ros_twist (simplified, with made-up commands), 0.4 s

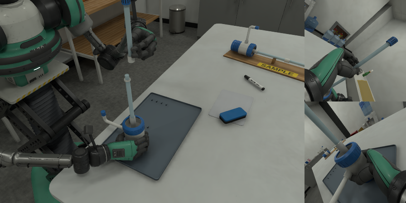R 491 34 51, -16 95 -28, 98 18 4, 41, tips 16 19 122, 21 77 124, 5 73 125, -12 79 122, -27 83 109. L 498 44 380, 6 -100 -5, -100 -6 0, 7, tips 14 -35 124, 23 -57 126, 4 -56 126, -10 -43 56, -22 -42 51. Base. Camera 858 -426 667, -42 66 -63, 86 51 -4

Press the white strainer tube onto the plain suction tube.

right_twist: {linear: {x: 0.000, y: 0.000, z: 0.000}, angular: {x: 0.00, y: 0.00, z: 0.00}}
right_gripper: {position: 0.026}
right_thumb: {thumb_x: 0.000, thumb_y: 0.000, thumb_z: 0.000}
right_index: {index_x: 0.000, index_y: 0.000, index_z: 0.000}
right_middle: {middle_x: 0.000, middle_y: 0.000, middle_z: 0.000}
right_ring: {ring_x: 0.000, ring_y: 0.000, ring_z: 0.000}
right_little: {little_x: 0.000, little_y: 0.000, little_z: 0.000}
left_twist: {linear: {x: 0.004, y: -0.053, z: -0.030}, angular: {x: -0.06, y: -0.01, z: 0.00}}
left_gripper: {position: 0.000}
left_thumb: {thumb_x: 0.000, thumb_y: 0.000, thumb_z: 0.000}
left_index: {index_x: 0.000, index_y: 0.000, index_z: 0.000}
left_middle: {middle_x: 0.000, middle_y: 0.000, middle_z: 0.000}
left_ring: {ring_x: 0.000, ring_y: 0.000, ring_z: 0.000}
left_little: {little_x: 0.000, little_y: 0.000, little_z: 0.000}
cmd_vel: {linear: {x: 0.000, y: 0.000}, angular: {z: 0.000}}
